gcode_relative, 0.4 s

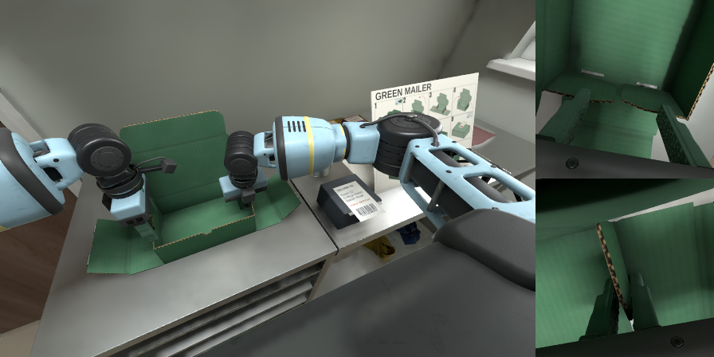R 515 -110 916, 15 0 -99, 1 -100 0, 14. L 495 120 979, -1 0 -100, -100 -1 1, 72. Base. Head -22 45. Camera 143 -31 1392, 66 -27 -71, -38 -93 0

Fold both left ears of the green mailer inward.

T1 G91 G1 X2.6 Y0.2 Z27.1 A0.0 B0.0 C0.0 S14.2
T2 G91 G1 X0.0 Y0.0 Z0.0 A0.0 B0.0 C0.0 S71.7
